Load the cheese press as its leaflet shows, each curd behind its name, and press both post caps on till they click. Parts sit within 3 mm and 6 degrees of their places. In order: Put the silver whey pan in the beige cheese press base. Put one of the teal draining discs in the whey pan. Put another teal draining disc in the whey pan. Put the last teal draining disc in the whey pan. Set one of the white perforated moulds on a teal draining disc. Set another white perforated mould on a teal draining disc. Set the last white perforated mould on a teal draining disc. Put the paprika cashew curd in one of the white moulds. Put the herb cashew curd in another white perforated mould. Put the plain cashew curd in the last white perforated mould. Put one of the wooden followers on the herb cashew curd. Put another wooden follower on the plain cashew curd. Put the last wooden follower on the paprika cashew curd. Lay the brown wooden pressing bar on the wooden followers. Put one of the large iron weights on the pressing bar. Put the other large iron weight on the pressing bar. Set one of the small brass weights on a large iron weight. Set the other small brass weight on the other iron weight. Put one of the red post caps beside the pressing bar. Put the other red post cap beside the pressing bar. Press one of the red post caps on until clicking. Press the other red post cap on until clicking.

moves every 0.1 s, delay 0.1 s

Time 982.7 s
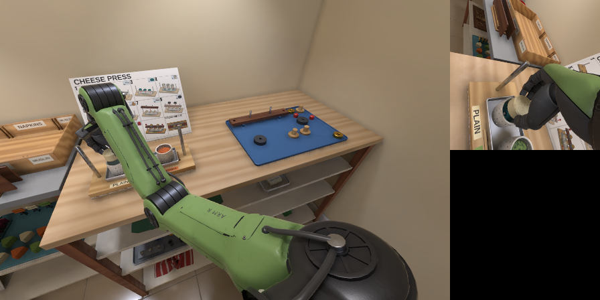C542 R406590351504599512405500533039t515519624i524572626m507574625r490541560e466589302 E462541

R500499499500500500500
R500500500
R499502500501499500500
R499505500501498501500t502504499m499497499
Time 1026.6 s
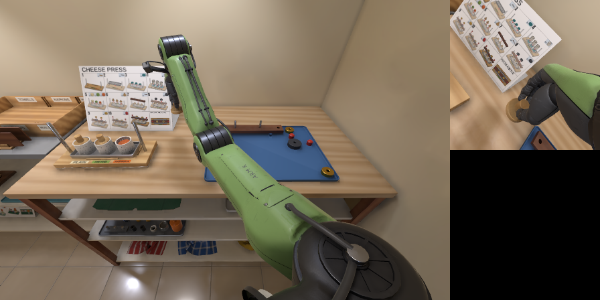C542 R445572400500600499456501590014t515532624i523561626m506561625r490543556e487567330 E462541

R438496478504486502500t500513496i499492497
R438498476504486503500
R441504472502487502500
R444510468501488501500
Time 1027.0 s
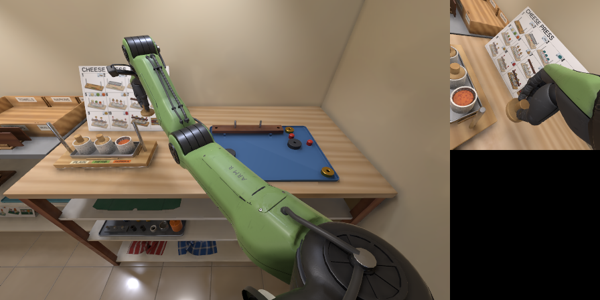C542 R419571391496600503438495579014t515532624i524560625m506561625r490543556e476561323 E462541

R452520468499488499500
R464530472498490497500
R478534481498493497500
R491531491
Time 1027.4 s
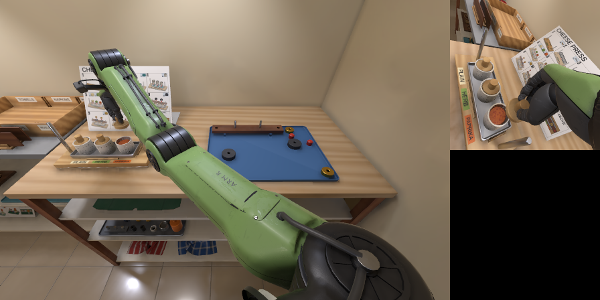C542 R401580379499600501427499568014t514532624i524560625m506561625r490543556e469562317 E462541

R498520497499499500500
R500509500
hold
hold
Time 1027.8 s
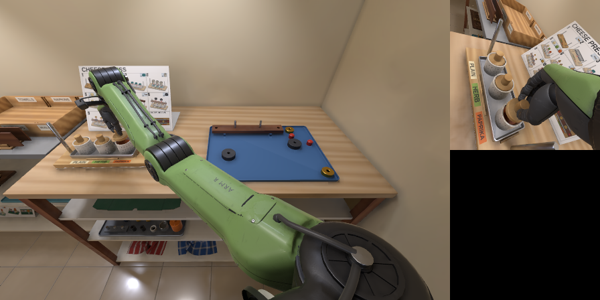C542 R400587378499600500425499567014t514532624i524560625m506561625r490543556e469565316 E462541

hold
R501502500501498500500
R501504500502497499500
R501506500502497499500
